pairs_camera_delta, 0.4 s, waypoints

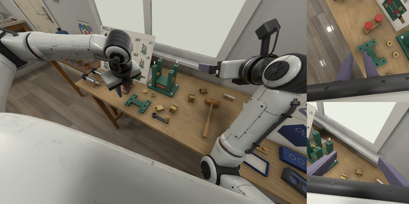R 267 -153 418, 7 -40 91, 99 -6 -10, 128. L -145 -47 496, -22 35 91, 76 -52 39, 30. Base. Head 19 53. Camera 516, 0 -60 -80

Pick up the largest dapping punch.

R: position x=-1 y=+0 z=+0 rotation rx=+0.0 ry=+0.1 rz=+0.0 | L: position x=-1 y=+0 z=+0 rotation rx=+0.1 ry=+0.1 rz=+0.0 | base forward=+0 left=+0 turn_left=-8.5
